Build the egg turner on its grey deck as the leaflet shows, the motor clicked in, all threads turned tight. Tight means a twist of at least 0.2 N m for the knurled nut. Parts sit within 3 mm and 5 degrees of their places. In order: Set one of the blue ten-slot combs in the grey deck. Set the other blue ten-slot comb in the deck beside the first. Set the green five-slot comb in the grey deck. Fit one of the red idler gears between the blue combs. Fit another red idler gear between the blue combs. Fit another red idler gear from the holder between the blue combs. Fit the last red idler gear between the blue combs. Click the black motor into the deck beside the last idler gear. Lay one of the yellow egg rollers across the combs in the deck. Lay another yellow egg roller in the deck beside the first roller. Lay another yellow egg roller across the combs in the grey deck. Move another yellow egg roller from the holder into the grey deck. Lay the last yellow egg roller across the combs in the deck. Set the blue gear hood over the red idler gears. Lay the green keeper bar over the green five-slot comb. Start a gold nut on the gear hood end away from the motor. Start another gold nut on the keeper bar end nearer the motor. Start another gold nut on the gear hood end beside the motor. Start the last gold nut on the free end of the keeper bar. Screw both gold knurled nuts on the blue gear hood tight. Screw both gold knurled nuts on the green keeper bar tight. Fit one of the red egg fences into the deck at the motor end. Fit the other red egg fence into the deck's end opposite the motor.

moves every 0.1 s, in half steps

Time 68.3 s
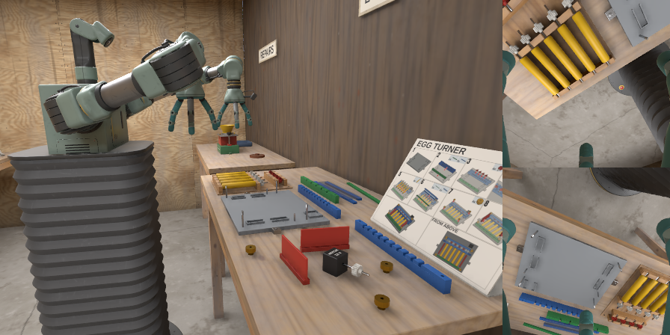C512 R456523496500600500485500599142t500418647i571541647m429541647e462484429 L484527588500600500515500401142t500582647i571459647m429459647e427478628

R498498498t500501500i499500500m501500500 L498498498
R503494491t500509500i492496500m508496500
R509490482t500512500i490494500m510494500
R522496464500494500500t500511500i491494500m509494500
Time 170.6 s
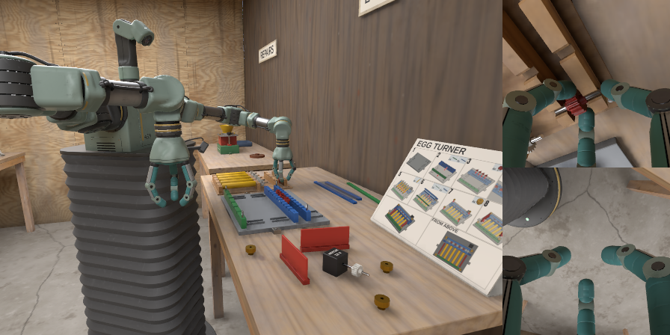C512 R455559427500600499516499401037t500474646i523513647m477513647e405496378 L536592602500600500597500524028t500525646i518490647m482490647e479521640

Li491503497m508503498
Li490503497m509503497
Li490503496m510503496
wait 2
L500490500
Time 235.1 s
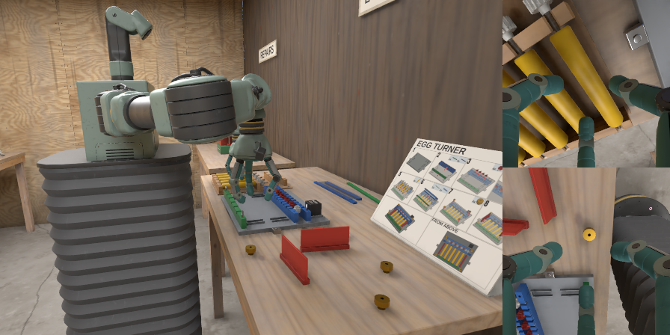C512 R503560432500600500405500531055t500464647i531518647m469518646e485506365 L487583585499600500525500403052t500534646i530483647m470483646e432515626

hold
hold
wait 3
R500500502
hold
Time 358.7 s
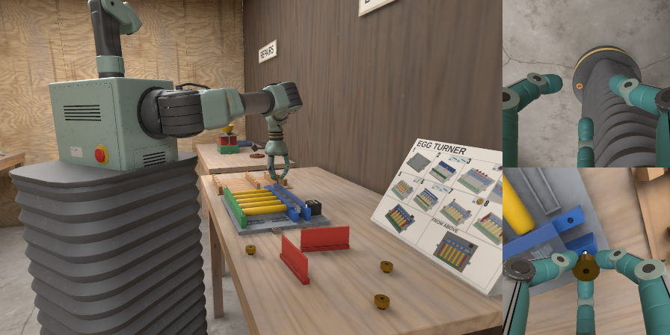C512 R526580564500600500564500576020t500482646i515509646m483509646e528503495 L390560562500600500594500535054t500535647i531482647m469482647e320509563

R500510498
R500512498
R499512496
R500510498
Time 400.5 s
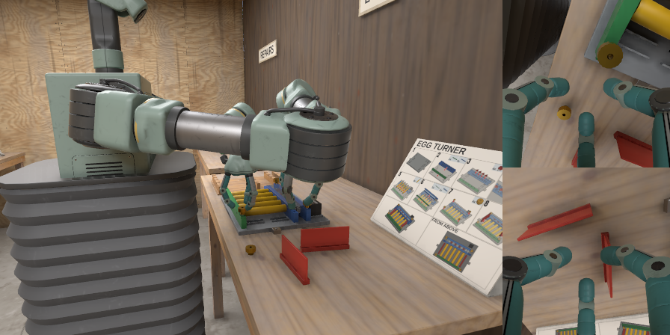C512 R528563428500600501550499587034t500475647i522512646m478513646e525520362 L495576461500600500532500595040t500528646i524486647m476486647e491530532

R462476371498490500500 L527544369500400500500e540538375
R460474371498490500500 L526548375500404498500
R460476371498490500500 L520552397500424498500
R461476373500490500500 L513554425500448498500
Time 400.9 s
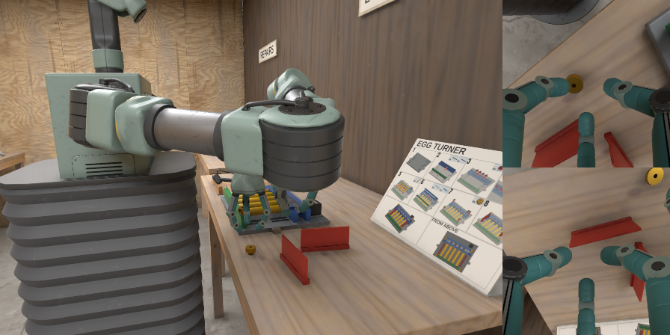C512 R522559407500600500545500589034t500475647i522512646m478513646e517517342 L499584442499600501483499599040t500528646i524486647m476486647e497537512

R461480373500490500500 L507540458500472498500
R462486379498490500500 L503522481
R467502396498492500500
R474516421
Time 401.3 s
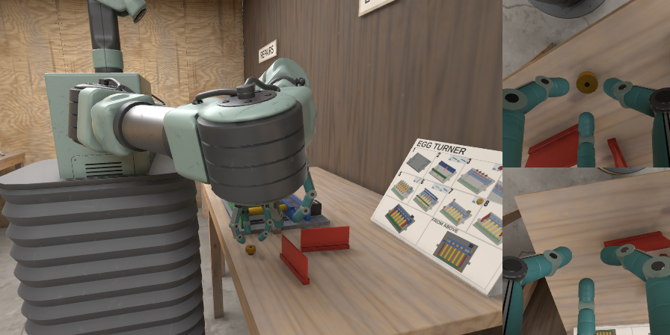C512 R517557388500600500540500592034t500475647i522512646m478513646e503514323 L500588438500600501475499597040t500528646i524486647m476486647e496541506

R484518454
R492510477 L498500502
hold
hold
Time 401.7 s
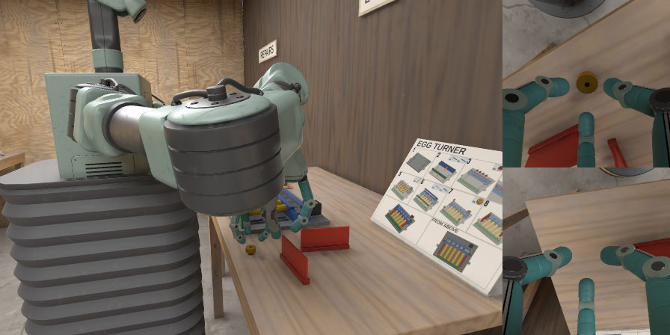C512 R515559383500600500540500592034t500475647i522512646m478513646e497514317 L500588438500600500475500597040t500528646i524486647m476486647e496541506

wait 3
R497498505
R497498507
hold
hold
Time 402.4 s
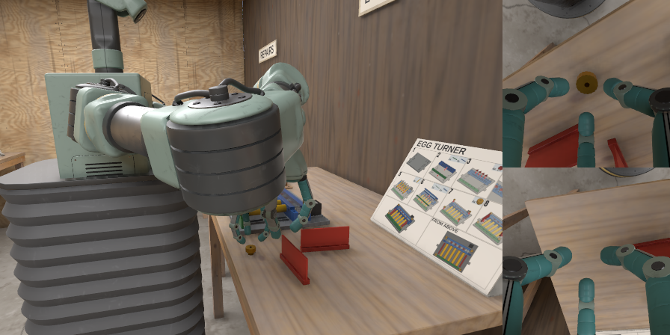C512 R515559384500600500540500592034t500475647i522512646m478513646e498514317 L500588438500600500475500597040t500528646i524486647m476486647e496541506

hold
hold
L496510503498500500500
L496524503
L496536503
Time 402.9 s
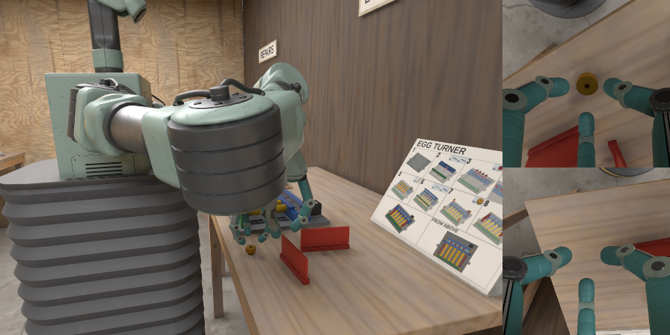C512 R515559384500600500540500592034t500475647i522512646m478513646e498514318 L500590438500600500475500597040t500528646i524486647m476486647e496543507

L498540502
L498536500
L498528500
L498518500
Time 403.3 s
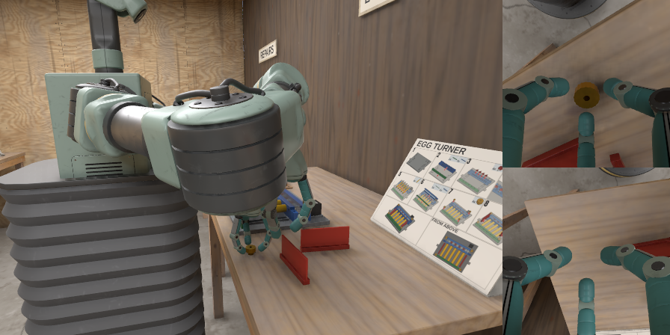C512 R515559384500600500540500592034t500475647i522512646m478513646e498514318 L500596438500600500475500597040t500528646i524486647m476486647e494546507

hold
hold
hold
hold
Lt500496500i495503500m505502500
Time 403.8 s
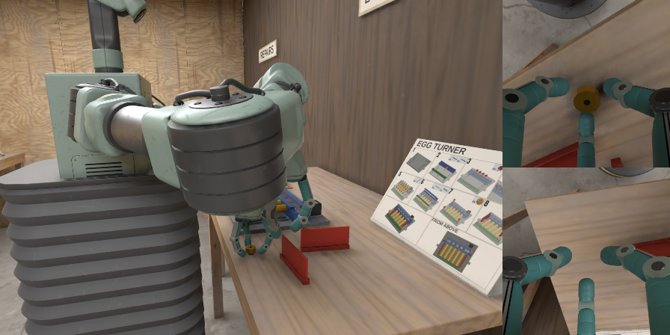C512 R515559384500600500540500592034t500475647i522512646m478513646e498514318 L500597438500600500475500597040t500528646i524486647m476486647e494547507

hold
Lt500496500m505503500
Lt500496500i495503500m505503500
Lt500496500i495503500m504503500
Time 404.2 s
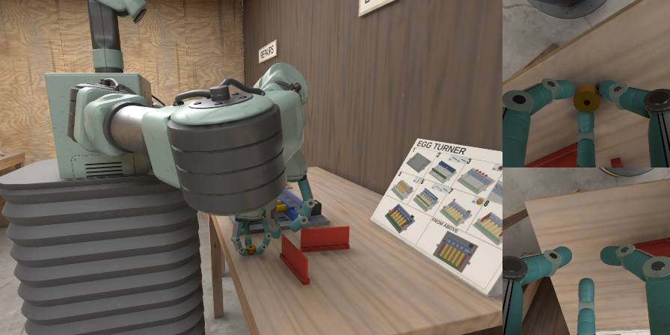C512 R515559384500600500540500592034t500475647i522512646m478513646e498514318 L500597438500600500475500597027t500523646i519489647m482489647e494547507

Lt500496500i495503500m505503500
Lt500496501i495503500m505503500
Lt500497499i495503498m505503498
Lt500491496i488507493m512507493
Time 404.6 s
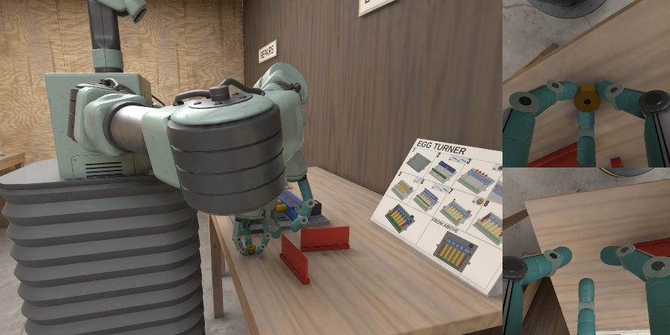C512 R515559384500600500540500592034t500475647i522512646m478513646e498514318 L500597438500600500475500597023t500521647i516491648m484491648e494547507

Lt500486492i481511487m519511487
Lt500484492i480512487m521511487
Lm520510488
hold
Li482511489
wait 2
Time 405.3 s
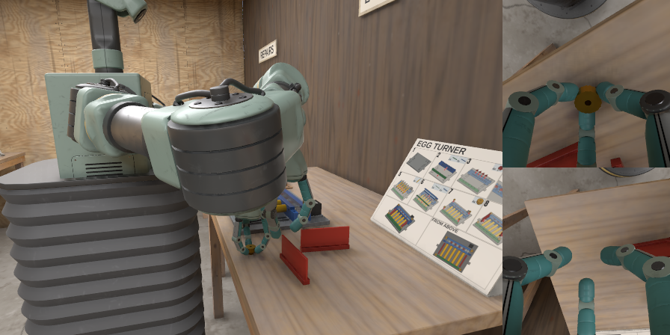C512 R515559384500600500540500592034t500475647i522512646m478513646e498514318 L500597438500600500475500597020t500520646i515491646m484492646e494547507

L498488502
L498478502
L501466508
L505460515
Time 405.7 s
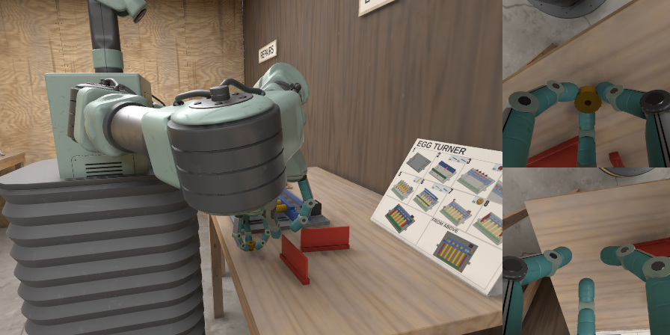C512 R515559384500600500540500592034t500475647i522512646m478513646e498514318 L501594438500600500475500597020t500520646i515491646m484492646e494546507

L514454532500494500500
L521450551500488500500
L527454570500482500500
L528458578500480500500
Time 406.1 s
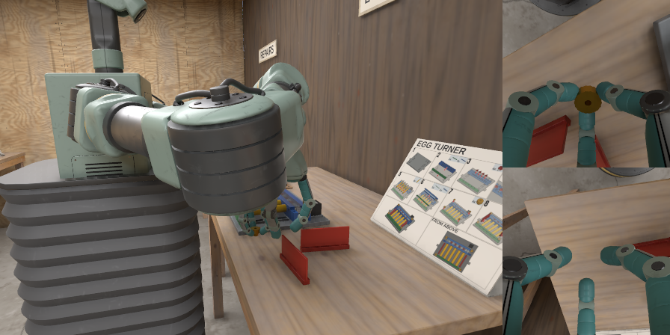C512 R515559384500600500540500592034t500475647i522512646m478513646e498514318 L504587445500600500470500595020t500520646i515491646m484492646e495541513

L519472562500484500500
hold
hold
hold
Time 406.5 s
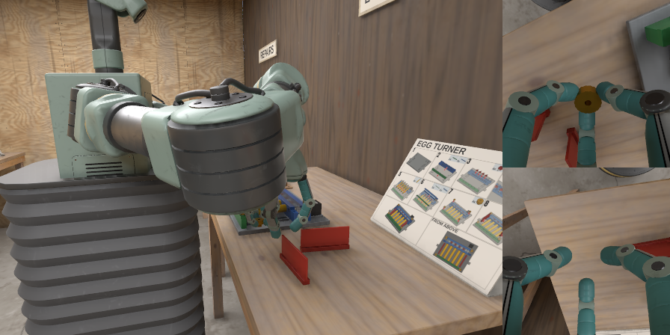C512 R515559384500600500540500592034t500475647i522512646m478513646e498514318 L506584452500600499464500593020t500520646i515491646m484492646e494538520

L498498502
L498498502
L502494520500496500500
L507484550500488500500
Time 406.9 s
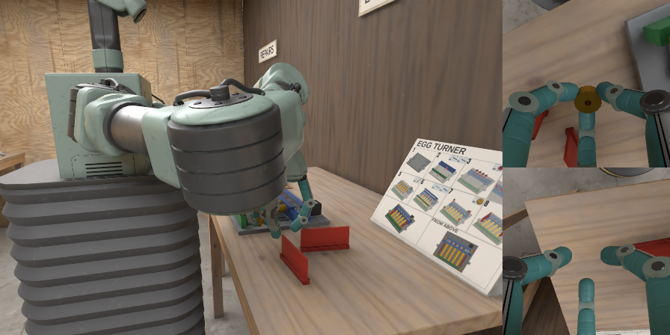C512 R515559384500600500540500592034t500475647i522512646m478513646e498514318 L507584454500600500463500593020t500520646i515491646m484492646e494538521

L507476586500480500500
L503470615500472500500
L491468632500468500500
L478468638500466500500
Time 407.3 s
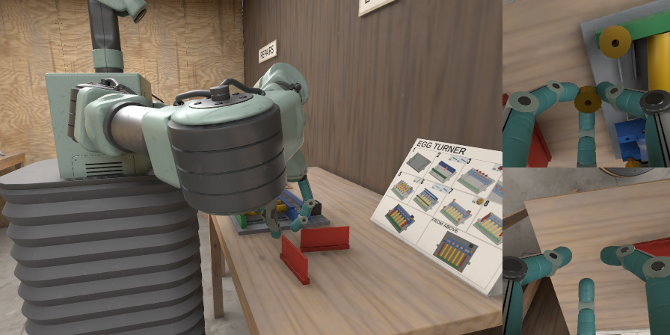C512 R515559384500600500540500592034t500475647i522512646m478513646e498514317 L507579471500600499449500586020t500520646i515491646m484492646e488535535

L464470639500466500500
L452474637502466500500
L443476634502466500500
L438478631502466500500i483512489m520509488
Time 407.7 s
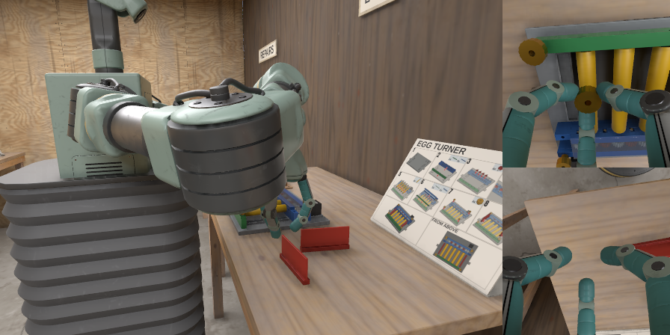C512 R515559384500600500540500592034t500475647i522512646m478513646e498514317 L500575494500600500434501575020t500520646i515491646m484492646e475533554

L434480628500468500500
L432480628500468502500
L429482627500466502500
L429484627500466502500
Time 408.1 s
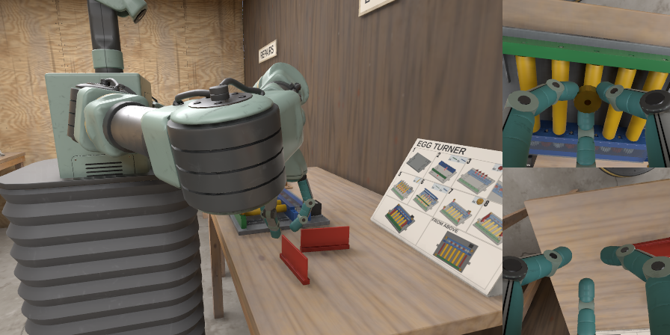C512 R515559384500600500540500592034t500475647i522512646m478513646e498514317 L490572514500600499421500561020t500520646i516492646m486491646e455530570

L432488628502466500500
L434490630502466500500t500484492i481511489m518510489
L438498631502466500500
L445508632500466500500
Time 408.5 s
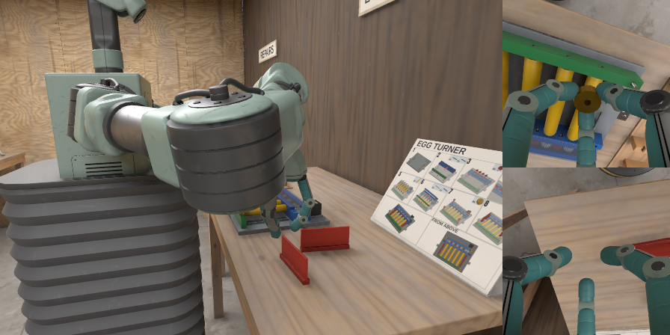C512 R515559384500600500540500592034t500475647i522512646m478513646e498514317 L480571536500600500411500545020t500520646i516492646m485491646e430525580

L454524616502472500500
L466540592502480500500
L478544557
L489530528
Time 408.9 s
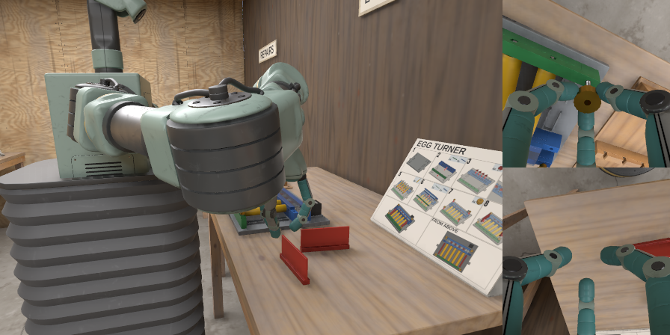C512 R515559384500600500540500592034t500475647i522512646m478513646e498514318 L475577550500600500406500535020t500520646i516492646m485491646e413520582

L496514511
hold
hold
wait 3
L499498496
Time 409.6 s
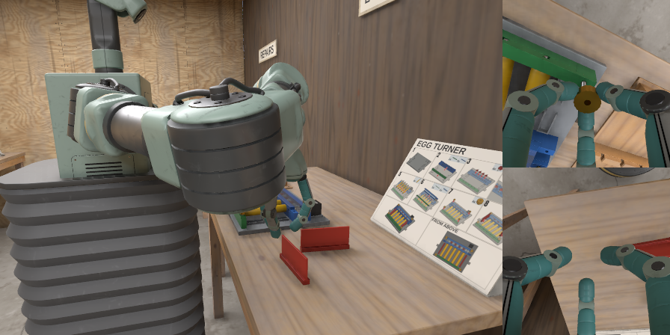C512 R515559384500600500540500592034t500475647i522512646m478513646e498514318 L474578551500600500406500535020t500520646i516492646m485491646e412520582

hold
L499498496i481510489m518510490
hold
hold
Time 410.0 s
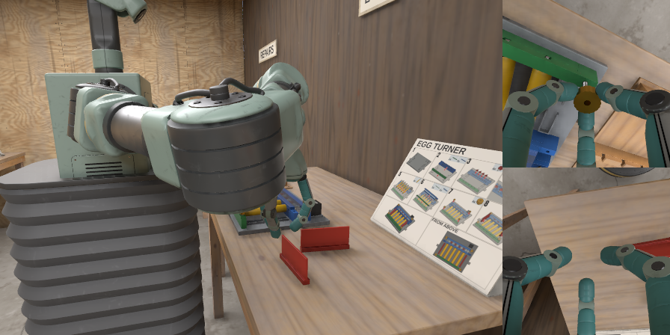C512 R515559384500600500540500592034t500475647i522512646m478513646e498514318 L475578550500600500406500535020t500519646i515491646m485491646e412521582

hold
L500500498498500500500
L504502497
L504504497
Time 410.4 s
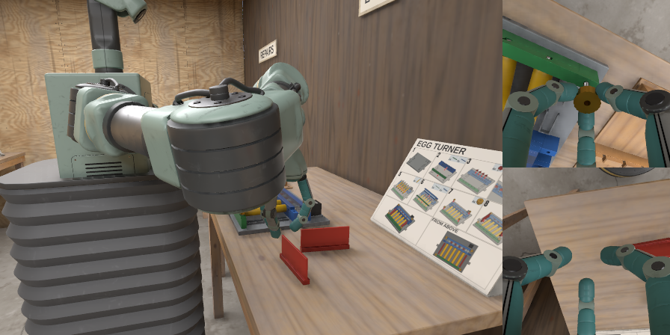C512 R515559384500600500540500592034t500475647i522512646m478513646e498514318 L475579550500600500406500535020t500519646i515491646m485491646e412521582

L502504500
L498506500
L498506500
L498508498
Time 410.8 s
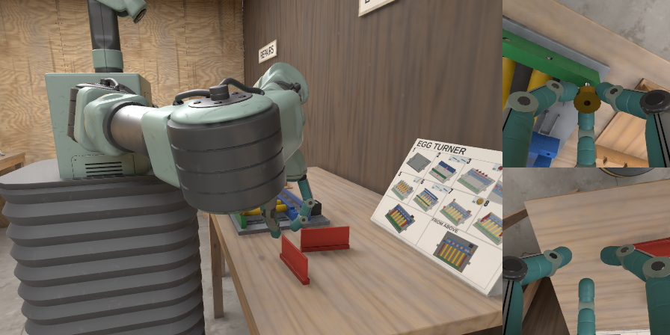C512 R515559384500600500540500592034t500475647i522512646m478513646e498514318 L475580550500600499406500535020t500519646i515491646m485491646e413521582

L498510498
L498512498
L498512500
L498510500
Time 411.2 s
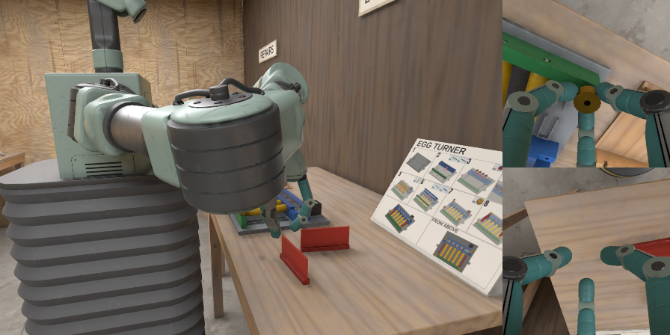C512 R515559384500600500540500592034t500475647i522512646m478513646e498514318 L475582550500600499406500535020t500519646i515491646m485491646e413522582

L498508500
hold
L498502498
hold
hold
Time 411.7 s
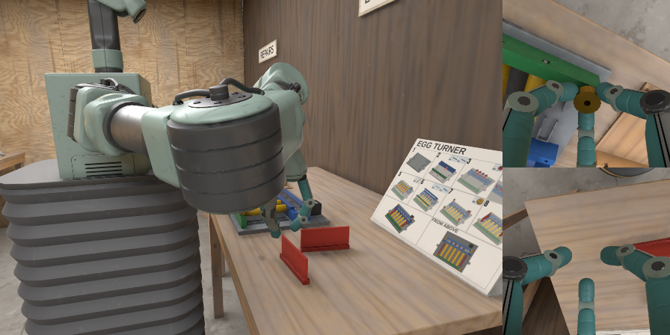C512 R515559384500600500540500592034t500475647i522512646m478513646e498514318 L475583550500600499406500535020t500519646i515491646m485491646e412522582

L500500500500548500500
L500500500500598500500
L500500500500638500500
L498500500500654500500
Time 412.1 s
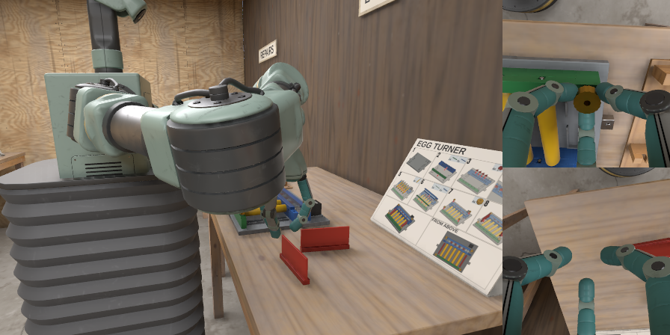C512 R515559384500600500540500592034t500475647i522512646m478513646e498514318 L475583550500600499435500576020t500519646i515491646m485492646e413522582

L500500500500658500500
L500500500500660500500i482512489m519510489
L500498500500660500500
L500498500500660498500
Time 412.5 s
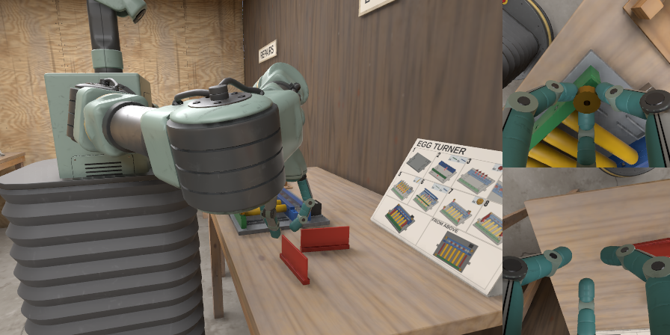C512 R515559384500600500540500592034t500475647i522512646m478513646e498514318 L475583550499600500518500598020t500519645i515491646m485491646e413521582

L500498500500658498500
L500500500500658498500
L500498500500660500500
L500498500500660500500
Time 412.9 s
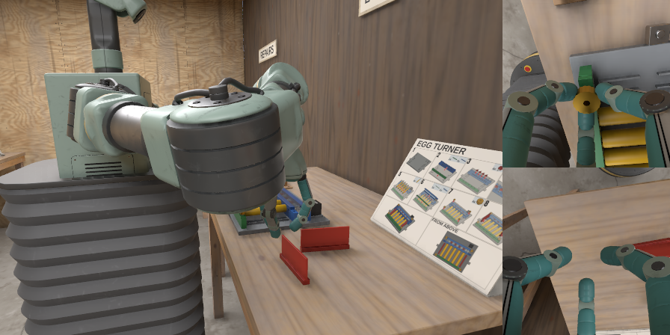C512 R515559384500600500540500592034t500475647i522512646m478513646e498514318 L475583550499600500581501558020t500519645i515491646m485491646e413519582

L502498500500660500500
L502498500500660498500
L502498500500660498500
L502498500500660498500
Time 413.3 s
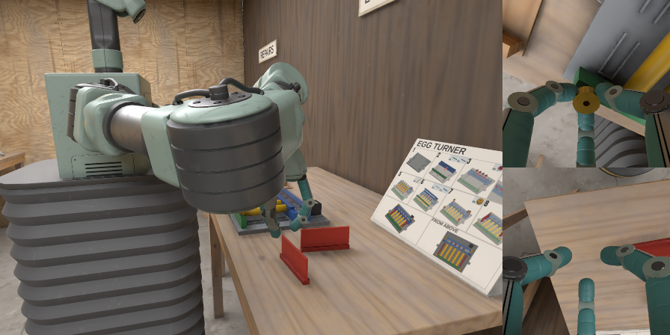C512 R515559384500600500540500592034t500475647i522512646m478513646e498514318 L475583550500600500593501463020t500518645i515490646m484491646e413518582

L502498498500660498500
L500498498500660498500
L500498498500660500500t500486493i483514489m520510489
L500498498500660500500
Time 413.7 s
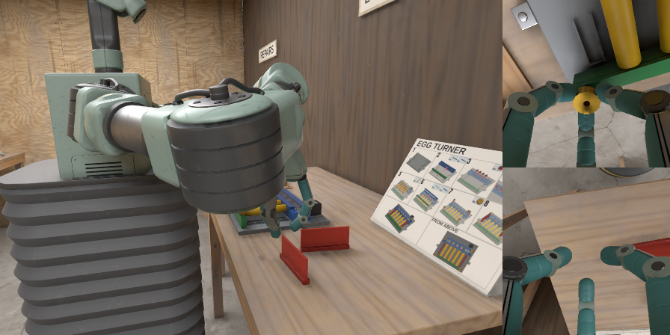C512 R515559384500600500540500592034t500475647i522512646m478513646e498514318 L475583550500600500530500405020t500519645i515490646m484491646e413517583

L500498498500660500500e504488501
L500498498500660498500
L500498498500658498500
L500498498500658500500
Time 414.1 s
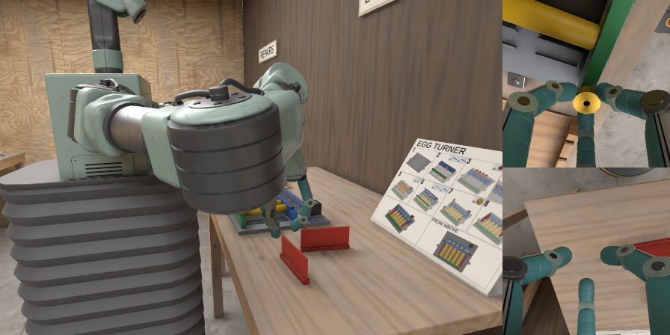C512 R515559384500600500540500592034t500475647i522512646m478513646e498514318 L475583550501600500445501416020t500519645i515491646m485491646e413515583

L500498498500660500500
L500498498500652500500
L500498498500610500500
L500498498500562500500
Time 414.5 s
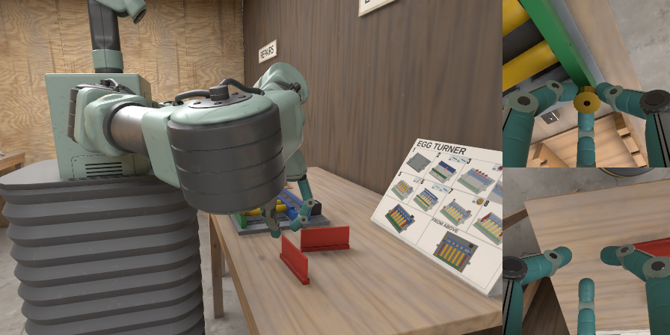C512 R515559384500600500540500592034t500475647i522512646m478513646e498514318 L475583550501600500403500477020t500519645i515491646m485491646e413515583

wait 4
Lt500492497i491506495m511505495
Lt500499500i499500500m501500500
Lt500501500i501499500m499499500
Lt500502500i502499500m498499500
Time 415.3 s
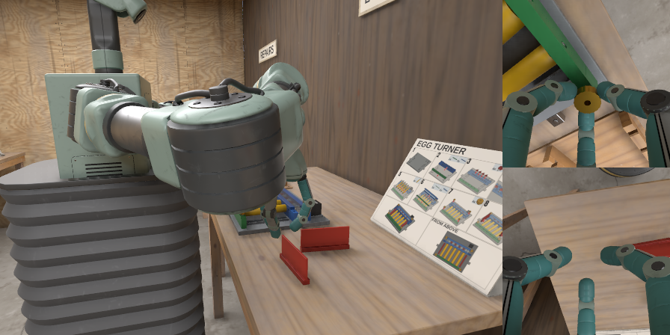C512 R515559384500600500540500592034t500475647i522512646m478513646e498514318 L475583550500600500402500483024t500521646i517490647m483490647e413515583

Lt500503499i503499499m497498499
Li503499500
Lt500502500
Li503498500m497498500
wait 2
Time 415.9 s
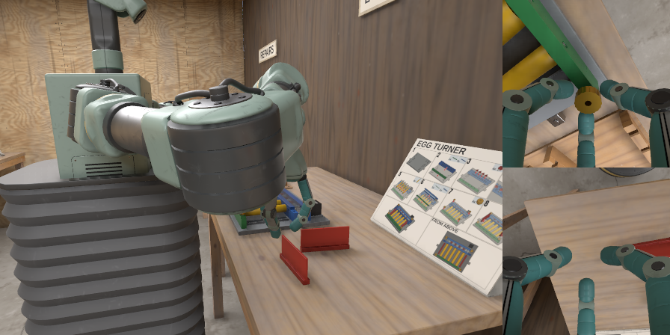C512 R515559384500600500540500592034t500475647i522512646m478513646e498514318 L475583550500600500402500483032t500524646i521488646m479488646e414515583

Lt500501501
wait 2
R499482506500496500500 L498480500i501500501
R503466516500488500500 L498458500500498500500
R509456541500450500500 L498430500500480500500
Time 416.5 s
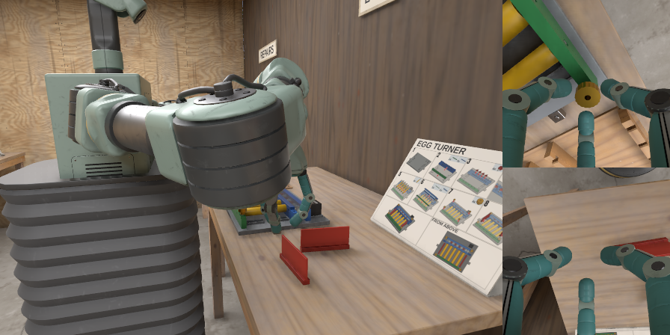C512 R516556385500600500536500593034t500475647i522512646m478513646e499513319 L475579550500600500402500482035t500525647i522487647m478487646e413514583

R515458562500408500500 L498414500500454500500
R521470582500374500500 L500406500500416500500
R524480589500358500500 L500404500500386500500
R525492593500354500500 L502404500500366500500
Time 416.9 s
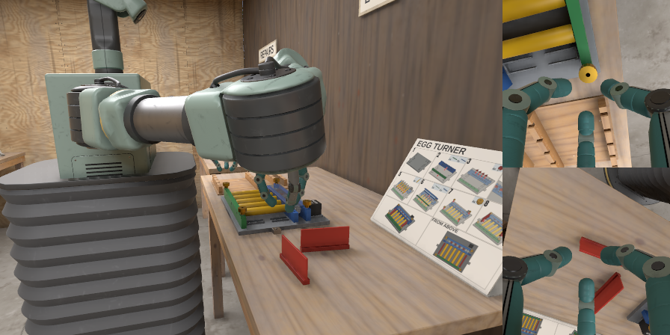C512 R519552398500600500471500596034t500475647i522512646m478513646e509509329 L476565550501600500420500440035t500525647i522487647m478487646e413511583

R525498593500352500500 L502404500500358500500
R523504595500350500500 L504404499500354500500
R525508595502350500500 L508406501500352500500e524476498
R523510595502350500500 L513406502500352500500
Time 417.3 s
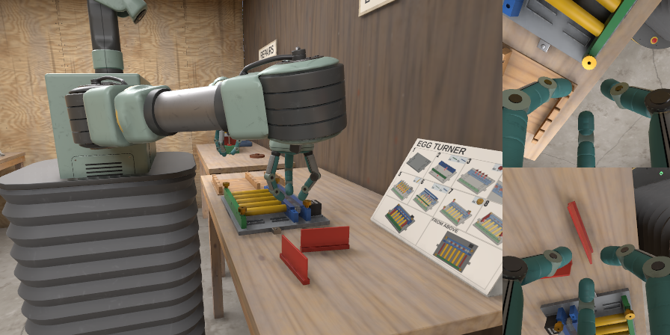C512 R524553414499600499410500543034t500475647i522512646m478513646e518504343 L477549551501600500489500401035t500525647i522487647m478487646e416508583

R525512593502352500500 L517408503500352500500
R525514593502352500500 L527412505500354500500
R525516593502352500500 L540422509500354500500
R525516593502350500500 L557440514500354500500e563464489
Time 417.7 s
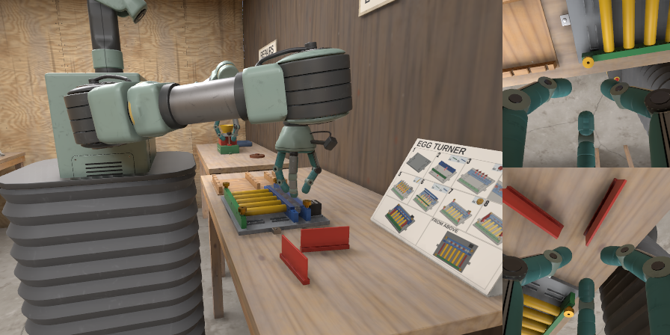C512 R528555429499600500407499462034t500475647i522512646m478513646e524499357 L482536552500600500565500424035t500525647i522487647m478487646e423504582

R525516593502350498500 L572460517500354500500e563460487
R525516593502350498500 L581476520500352500500e562462485
R523516593502350498500 L585484521502352500500e566468482
R523516591502350500500 L587488523502352500500e571474479
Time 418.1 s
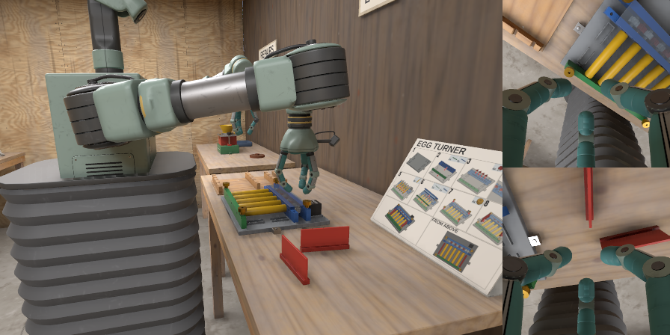C512 R533558444500600500466500406034t500475647i522512646m478513646e527496373 L495532555499600500600501496035t500525647i522488647m478487646e433498580

R525516591500352500500 L589488522502354500500e571478477
R525516591500352500500 L589490522502354500500e569480475
R525516593502352500500 L587490521502354500500e572480471
R525518593502350500500 L587492521502352498500e572484469
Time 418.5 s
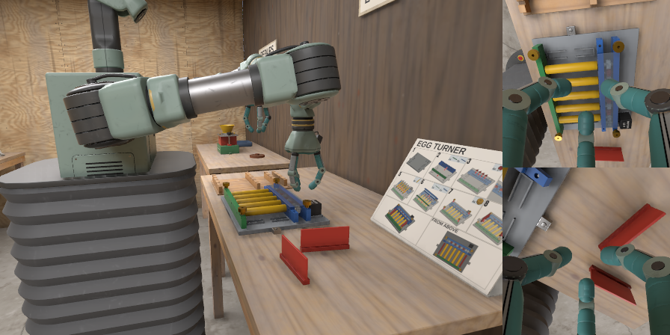C512 R537561460500600499546500411034t500475647i522512646m478513646e528493389 L510530559499600500571501570035t500525647i522488647m478487646e444494576

R525520591502350500500 L585500521502352500500e571492467
R525520591502350500500 L577520519502352498500e564510472
R525522591502350500500 L564546515502354500500e555532478
R524528589502352500500 L544568508502356500500e536554487
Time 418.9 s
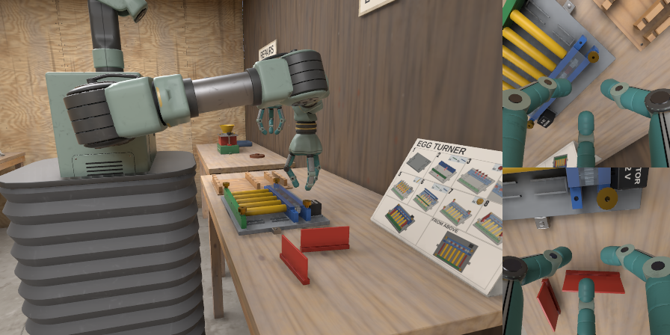C512 R541564473499600500594500465034t500475647i522512646m478513646e526493405 L521533562499600500507501600035t500525647i522488647m478487646e455495571

R522532586502358500500 L529580505502358500500
R519540574502384498500 L517586503500356498500
R515546560502416498500 L511588502500354498500
R509540537502452498500 L506590501500354498500
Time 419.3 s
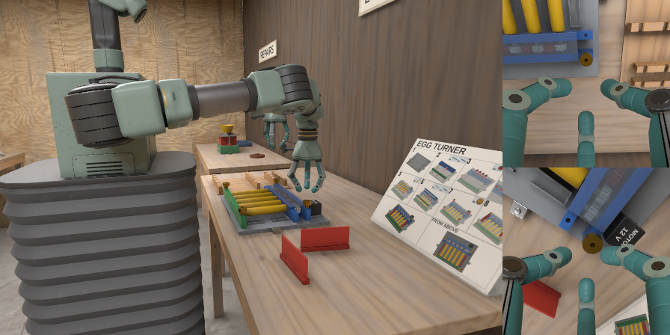C512 R545571487500600500594500535034t500475647i522512646m478513646e522498421 L526549563500600499426500567035t500525647i522488647m478487646e458506571

L504590499500352500500
R501508504 L504592497500352500500
R500500498500498500500 L501592496500356500500
L499590496502384500500
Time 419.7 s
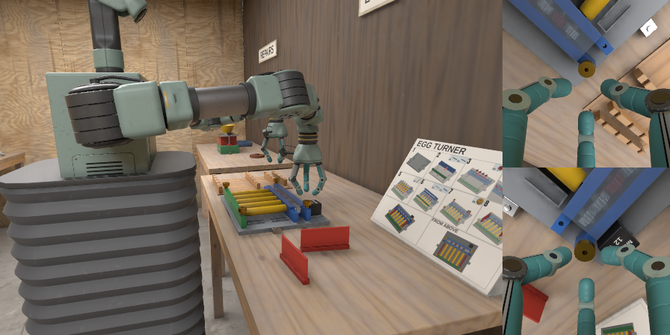C512 R545574489500600500591500541034t500475647i522512646m478513646e521501424 L526564563500600499400500493035t500525647i522488647m478487646e458520570

L498584498502418500500
L498560498500454500500
L500534498500478500500
hold
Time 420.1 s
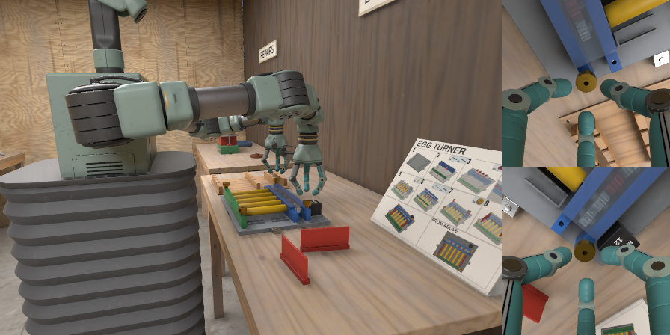C512 R545574489500600500591500541034t500475647i522512646m478513646e521501424 L526574564500600499406500466035t500525647i522488647m478487646e458529568

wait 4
R499498496 L497496496
R499498494
hold
R499498494
